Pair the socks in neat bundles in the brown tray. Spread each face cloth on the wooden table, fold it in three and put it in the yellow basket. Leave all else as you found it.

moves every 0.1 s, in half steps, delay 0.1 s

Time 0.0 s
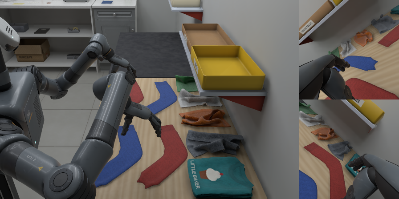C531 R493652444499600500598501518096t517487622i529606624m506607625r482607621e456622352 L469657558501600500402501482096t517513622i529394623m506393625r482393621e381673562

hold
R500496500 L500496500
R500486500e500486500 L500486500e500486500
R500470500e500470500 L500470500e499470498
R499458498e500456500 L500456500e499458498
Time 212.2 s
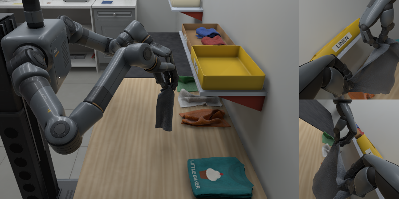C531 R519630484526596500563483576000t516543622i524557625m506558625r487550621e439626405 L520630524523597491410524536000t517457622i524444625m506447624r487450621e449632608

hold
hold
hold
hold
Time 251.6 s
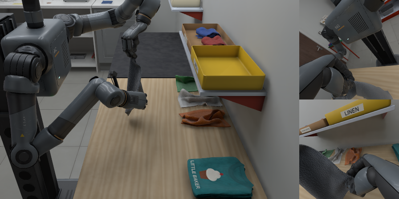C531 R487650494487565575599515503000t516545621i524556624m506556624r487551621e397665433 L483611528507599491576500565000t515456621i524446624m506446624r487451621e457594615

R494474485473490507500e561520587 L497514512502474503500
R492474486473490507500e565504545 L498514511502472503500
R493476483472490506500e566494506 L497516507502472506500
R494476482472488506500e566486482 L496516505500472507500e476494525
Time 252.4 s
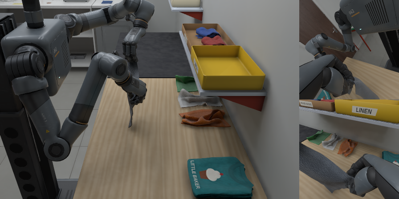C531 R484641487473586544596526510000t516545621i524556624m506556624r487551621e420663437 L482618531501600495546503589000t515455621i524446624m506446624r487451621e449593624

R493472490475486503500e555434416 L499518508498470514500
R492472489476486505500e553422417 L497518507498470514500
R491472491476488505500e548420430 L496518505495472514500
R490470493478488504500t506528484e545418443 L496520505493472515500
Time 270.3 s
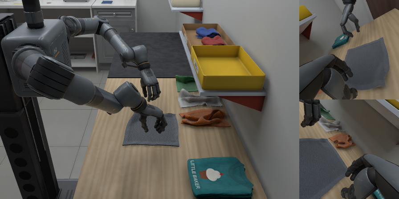C531 R500672474500600500593500536029t517524624i526569624m506569625r485570621e437578398 L499672542502600497445504583029t517476624i526430625m506431624r485430621e431609634

R446502504500496497500 L452502495500476500500
R449506508 L454506494500478500500
R448510510502496499500 L454510491500478500500
R447512512502496499500e487508492 L455510489500476500500e477524502
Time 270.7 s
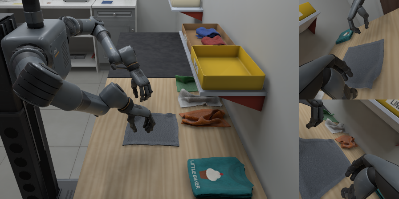C531 R489673476502600500592498538029t517524624i526569624m506569625r485570621e432580395 L488674541503600497431504573029t517476624i526430625m506431624r485430621e423613636

R446514514502496499500e500498500 L452514485500476500500
R450516516502496499500t500499500i500501500m500501500r500501500e519482513 L453516480500480500500m500499500r500499500e474552492
R461516514e531472522 L460514472499486498500e446614470
R471514511e532472524 L476510488500488500500e408654445
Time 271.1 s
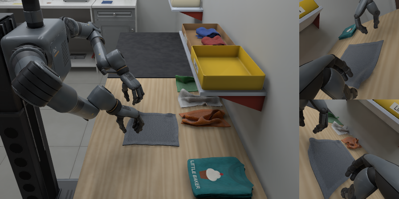C531 R479676479504600501591496541030t517524623i526570624m506570625r485570621e435577397 L479676536504600497422505562030t517476624i526430625m506430624r485430621e416627633

R485508506e519484516 L490508507501490502500e422608453
Le465540479
hold
hold
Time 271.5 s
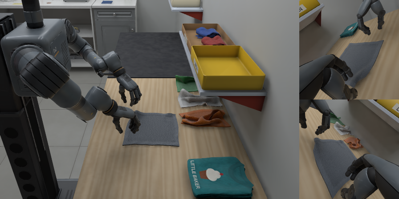C531 R477677480503600501591496541030t517523623i526570624m506570625r485571621e437575399 L477677537503600498419504558030t517476624i526430625m506430624r485430621e406641627

hold
hold
Le494508495
L498500501e489514491
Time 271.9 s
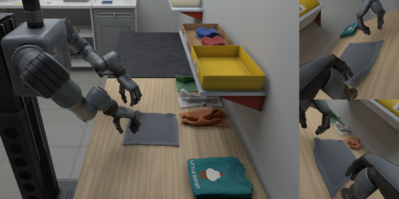C531 R477677480503600501591497541030t517523623i526570624m506570625r485571621e437575399 L478677537503600498419504559030t517476624i526430625m506430624r485430621e405641627

L498500501
hold
hold
R499506506500504500500 L509506491500496500500
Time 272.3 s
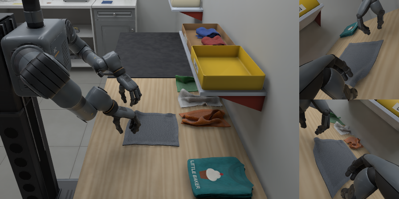C531 R477677480503600501591497541030t517523623i526570624m506570625r485571621e437575399 L477677537503600498419504558030t517476624i526430625m506430624r485430621e404643626

R498516511500510500500e523522508 L517514483499492498500
R499526516500514500500e531540512 L528522474498490497500
R499532518500516500500e535548514 L532528472498488497500
R499530516499516498500e529552513 L525528477499490498500
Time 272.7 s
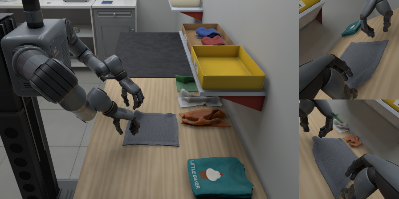C531 R476682483503600501595497532030t517523623i526570624m506570625r485571621e443582401 L483682533505600497415506552030t517476624i526430625m506430624r485430621e407649620

R498528511499512498500e517550507 L518526484499492498500
R497528507502508499500e510540503 L507524493498494497500
R500526503502506499500e507532503 L500522497
R500524500500506500500e504530502 L499520498499498498500
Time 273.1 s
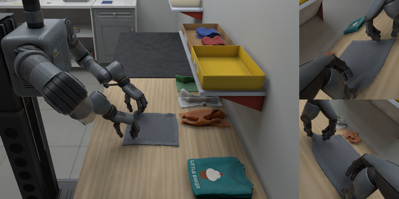C531 R476688484504600501597496525030t517523623i526570624m506570625r485571621e446591402 L485687531506600496413507549030t517476624i526430625m506430624r485430621e407652616

R500524500500504500500i500501500r500499500e508522504 L500520500499498498500m500501500r500501500
R500518500i500499500m500499500 L500516500
R500512500500500497500 L498510501
hold
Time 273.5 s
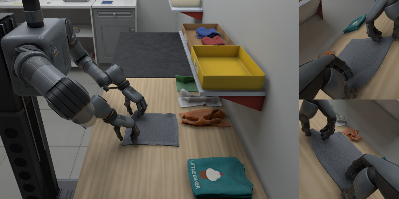C531 R476692484504600501597496523030t517523623i526570624m506570625r485570621e447594403 L485690531507600496413508548030t517476624i526430625m506430624r485430621e406652616

Rt500501500 L500502500
hold
R500500500
hold
R500502500 L500502500
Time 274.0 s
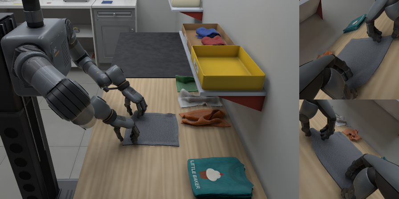C531 R476692484505600501597495523029t517524623i526569624m506569625r485570621e447595403 L485691531507600496413508548030t517476624i526430625m506431624r485430621e405652616

R500504500 L500504500
R500506500 L500506500
R500506500 L500506500
R500506500 L500506500
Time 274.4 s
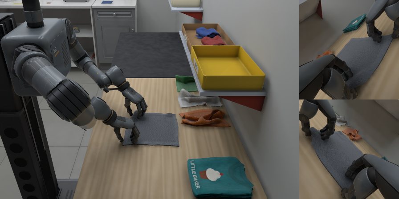C531 R476694484505600501597495523029t517524623i526569624m506569625r485570621e447596403 L485692531507600496413508548030t517476624i526430625m506431624r485430621e405653615

R500506500 L500506500
R500506500 L500508500
R500506500 L500508500
R500508500 L502508499
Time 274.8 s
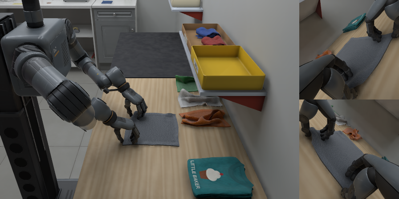C531 R476694484505600501597495523028t517524623i526569624m506569624r485570621e448596403 L485693531507600496413508548030t517476624i526430625m506431624r485430621e405653615

Rt500499500i500501500 L502508499
R500506500i500501501m500501500
hold
hold
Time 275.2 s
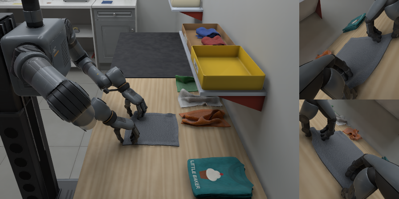C531 R476694485505600501597495523029t516524623i526569625m506569624r485570621e448596404 L485693530507600496413508548030t516477624i526430625m506431624r485430621e405653615

L501506502501500502500
Rt501499501 L503506500504500505500t501499500
L503506500504500505500
hold
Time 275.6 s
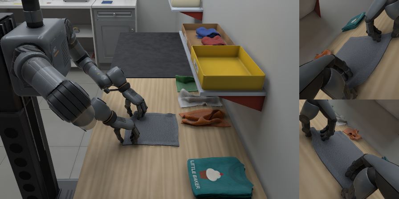C531 R476694485505600501597495523029t516524624i526569625m506570624r485570621e448596404 L485693530505600498412505548030t517476624i526430625m506431624r485430621e407653615

hold
Rt502498501i500501500m500501501 L500506500
R502506499t501501500i500499500m500498501r500498500 Lt500497500i500501500r500504500
L503506500t501490498i500505499m500502499r500505500
R504506499t501502500i500498500m500499500r500496500 L504506499t502480495i499510498m500505499
R506506501t501514497i499493498m500497498r501494500 L506506498t503469489i499517495m500509497r500503500
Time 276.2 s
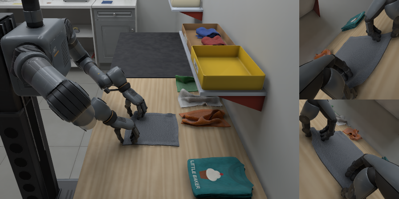C531 R476694485505600501597495524028t516524624i525569625m506569625r486568621e448596403 L485693530504600498412505548027t517475623i525431624m506431624r486433621e407653615

R506506501t503527492i499486496m500493497 L506506498t504469486i499518494m500511497r500502500
R506506501t504537485i498480493m500490497r500496500 L504504499501500502500t503479490i499515495m500509498r500504500
Rt504529486i499483494m500491497r500497500 L504504499t503480490i499515495m500507498
R503502500t503521489i499485494m500493498r500497500 L504506499i499516494m500507498r500504500
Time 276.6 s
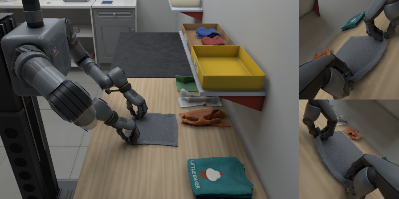C531 R477695485505600501597495523001t518543619i525559622m506562623r486563621e448596404 L486694530504600498412505548000t518456619i525439623m506439622r486437621e408653614

R504504499t503521489i499484494m500493498r500497500 L504506499t503478489i499517494m500508498r500504500
R507504500i499483494r500497500 L504506499t503479490
R507506500t504522489i499482494m500493498r500497500 L504508499t503477488i499518493m500508497
R507506500t504523488i498482493m500492498r500497500 L506508498t503476488i498519493m500509497r500502500
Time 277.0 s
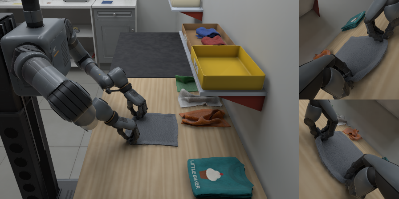C531 R478695485505600501597495523000t517545619i525559623m506559622r486559621e448596404 L487693529504600498412505548000t518456619i525440623m506441623r486442621e409654613

Ri498482492
R507506500t504525487i498481492m500492497r500498500 L506508498t503475487
R508506501m500492497r500498500 L506508498i498520491m500509496r500502500
R510506500 L506508498t504474486
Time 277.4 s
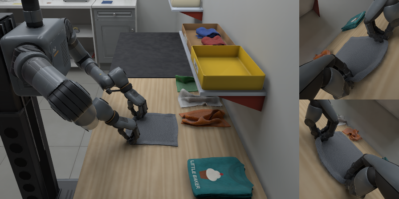C531 R479695485505600501597495523000t517545620i525558624m506558623r487556621e449596404 L488693529504600498412505548000t518457620i525440624m506442623r487444621e409654613

Rt504526486i498480492m500491497
Rm500491496r500499500 L504506499
R503504498i498480491
Rt505527485i498479491m500490496r500498500 L503508500m500510496
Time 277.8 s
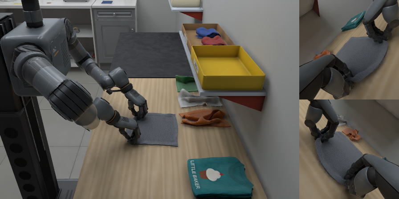C531 R479694486505600501597495524000t517544620i524557624m506558624r487554621e449596405 L488693529504600498412505548000t518457620i525440624m506442623r487445621e410654613

hold
hold
R506500498499502506500t505528485 L504502502502498506500
R509492499498502511500 L507496503503498510500
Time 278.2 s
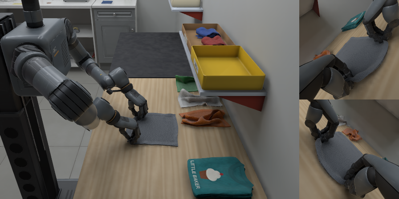C531 R480694485505600501597495523000t517544621i524557624m506557624r487553621e449596404 L488693529504600498412505548000t518457620i525440624m506442624r487445621e410654613

R516484498499500516500i498479490m500490495r500499500 L511488502503498515500
R519476499499500518500t505529484i498478490 L513480501503498518500t504473486
R519474499498500521500m500489495 L514478499502496520500
R520476500500500520500 L514478499502496520500r500501500
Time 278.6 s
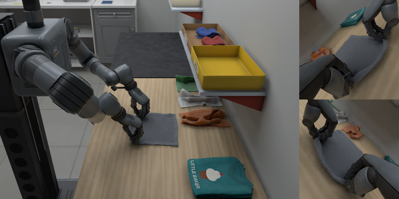C531 R483690485491600500597509523000t517545621i524557625m506557624r487552621e450588405 L490690529490600500411492546000t518456620i525440624m506442624r487445621e418653611

R524476500500500520500 L516478501501496519500i498521491
R527478500500500520500r500499500 L518480501503496518500t504473485m500510496
R529480499499500518500 L520482500503494518500i498522491
R530484498500500517500e516460528 L522484499501494519500
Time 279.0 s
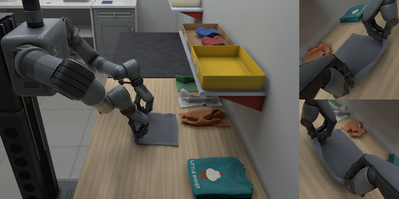C531 R487686485478598500595521523000t517545621i524557625m506557624r487551621e451582407 L493686529479598501412480543000t518456621i525440624m506442624r487446621e424652608

R533486498501500519500e517462530 L523488501501494519500t504472485m500510496r500501500
R533490498500502520500 L523492501502494520500
R532496499500500520500 L520496500504494519500m500511495
R532504496500500520500 L520502500504494519500t504471484i498522490
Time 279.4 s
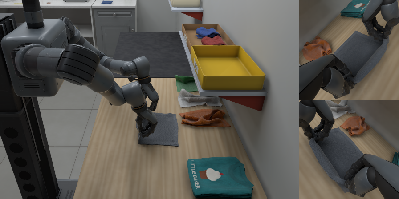C531 R494683485463593500590536523000t517545621i524557625m506557624r487551621e455573415 L498684529463593501414465538000t518457621i525441624m506443624r487447621e434650603

R533506498500500520500 L520504500502494520500r500501500
R532508499500502520500 L520504500502494520500
R530508498500502520500i498478490 L518506501504494519500
R526510498500500520500e524510532 L516508501503494518500
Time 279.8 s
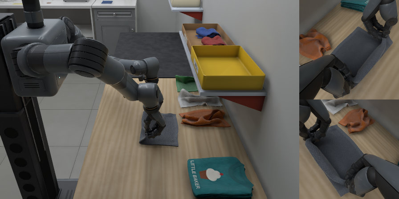C531 R501685484449586501584549522000t517544621i524557625m506557624r487551621e461573422 L501684529449586501419451533000t518457621i525441624m506443624r487448621e441649598

R522512499500500517500 L513510501502496516500
R518514501499500516500 L513512501503496515500
R517518500501500514500 L510514500503496515500
R516518498501500512500 L510516500504498512500
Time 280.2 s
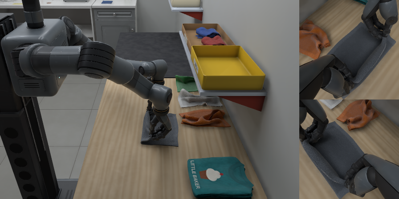C531 R505687484439579501577559523000t517544621i524557625m506557624r487551621e465578427 L504687529439579500424441529000t518457621i525441624m506443624r487448621e445647593

R509516499500500510500 L507516500501498509500
R506512501 L504512499501500504500
R501508502500500503500 L501506502501500502500
hold
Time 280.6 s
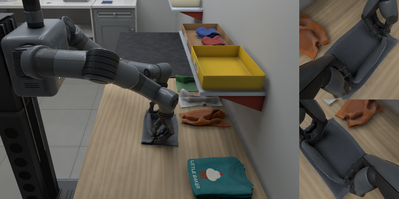C531 R507690484435576501574563523000t517544621i524557625m506557624r487551621e466582429 L505689529435576501427438529000t518457621i525441624m506443624r487448621e447647592

hold
hold
R502498499500500497500 L500500500499500498500
R502498499500500493500 L500500500499500496500i498521491
R502500499499500488500t503521490i499483493m500492497r500502500 L500500500500500490500t503478490i499517494m500508497r500498500
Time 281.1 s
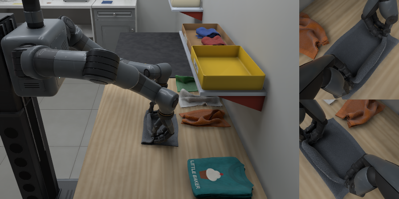C531 R507690484436577501575562523000t517544621i524557625m506557624r487551621e466582428 L505689529436577501427438529000t518457621i525441624m506443624r487448621e446647592

R500500500501500487500t501504498i500494497m500498499r499506500 L500500500499500486500t501495498i499506498m500501499r499494500
R502500499499500486500t500490502i500503500m500504500r499511500 L503500500498500484500t499509502i500498500m500496501r499492500
R503498498500500483500i500502500m500502500r499506500e497476502 L506498501500500483500i500499500m500497500
R504498499500500483500t500485502i501507500m500507500r499508500 L506500501500500483500t499513502i500495500m500494500r499493500
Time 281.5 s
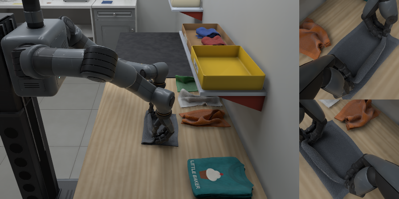C531 R507690484443582501580555523000t517542622i524558625m506558624r487556621e465580427 L506689529443582500421445529002t517459622i525441625m506442624r487443621e444648594

R504500499500498483500t500493501i500503500m500503500r500502500 L506500501500500483500t500508501i500497500m500497500r500497500
R506502498500498480500t500493500i501506500m500506500r499505500e492498486 L507500500499500481500t500506500i500495500m500495500r500495500
R509500499500500480500t500498500i500502500m500502500e487510472 L510500500499500481500t500501500i500498500m500498500r500498500
R510500497500502480500t500496500i500504500m500504500r500505500e488514474 L513500501500500480500t500503500i500496500m500496500r500496500
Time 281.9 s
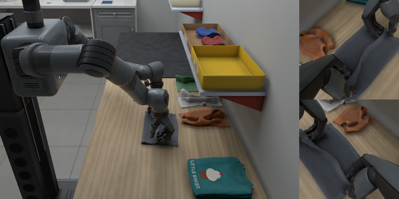C531 R509690484457590500588542523018t517529623i525564625m506564624r486563621e463577425 L508690529456590500414458529019t517471624i525436625m506436624r486436621e441649597

R513500498499500478500 L516500501499500478500r500497500
R514500499501500477500 L516500501499500478500
R514500499500500480500t500498500i500503500m500503500r500502500 L517500503499500478500t500502500i500498500m500498500r500498500
R516500498500500480500t500498500r500502500 L520500500500500480500t500502500i500498500m500498500r500498500
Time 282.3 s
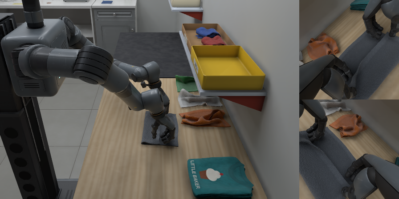C531 R513691483471596500593528523024t517526623i525567625m506567624r486567621e461580420 L512690530471596500408472529024t517474624i525433625m506433624r486433621e438650599

R520498498500500480500 L523500501500498480500
R520498498500500480500 L524500502500498480500
R520498498500500483500 L524498502500498483500
R519496496501500484500 L522496504499498486500
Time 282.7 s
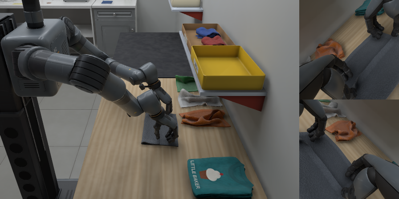C531 R517690483485599500596515523028t517525623i526569625m506569624r485569621e459585417 L517690530485599500405486528028t517475624i526431625m506431624r485431621e437651600

R518494494499500486500 L520494503501498487500
R517484493499502488500 L517486507501496487500
R516476491500502490500 L517478510499496488500
R515466489500504490500 L515470511499494491500
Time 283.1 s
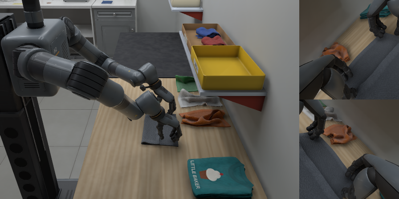C531 R522688482494600500597506522028t517525623i526569625m506569624r485569621e458586414 L522688531494600500404495526028t517475624i526431625m506431624r485431621e436651601

R511462487500504493500t500499500r500501500 L514464512500494493500t500501500i500499500m500499500r500499500
R509464489501502494500m500501500e490478493 L511468512501496494500
R506474491499502496500 L507476510
R502486496 L504486505
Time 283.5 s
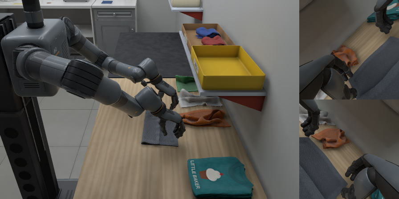C531 R524681479500600500598500520029t517524623i526569625m506569624r485570621e455583412 L525681534499600500403499523029t516476624i526430625m506430625r485430621e437649602

hold
hold
R500500500
R503500500 L502502499499498498500
R507506503501502502500 L508506497499494498500
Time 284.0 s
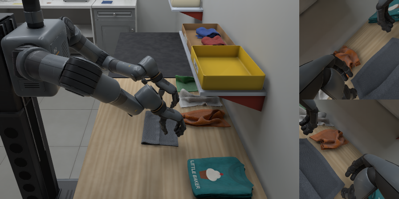C531 R524680479500600500598500519029t517524623i526569625m506570624r485570621e455582412 L525680534499600500403499523029t516476624i526430625m506430625r485430621e437649602

R512512506 L517512493500488500500e511498485
R519520509500504503500 L527516486502484499500
R524526510500504503500 L533522484502480499500
R520526508 L527524486500482500500
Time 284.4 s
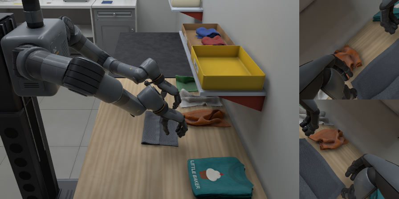C531 R527683480499600500598501517029t517524623i526569625m506570624r485570621e459585416 L529683532500600500401500513029t516476624i526430625m506430625r485430621e440650596

R514524505500502500500 L517522490499486498500
R505522504 L508520497499490498500
R500522503 L500520500500494500500
R500522500 L498520501502496499500
